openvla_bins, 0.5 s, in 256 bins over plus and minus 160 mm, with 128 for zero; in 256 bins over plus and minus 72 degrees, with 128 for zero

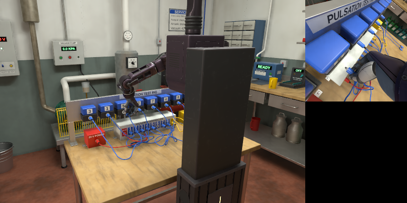R -143 70 1279, -40 90 20, 77 21 60, 8, tips 14 26 105, 18 48 107, 3 47 106, -11 41 102, -23 41 91. Base. Camera 1414, 0 -96 -28

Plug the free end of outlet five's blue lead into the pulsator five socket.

120 123 142 130 126 128 0 128 128 128 128 128 128 128 128 128 128 128 128 128 128 128 128 128 128
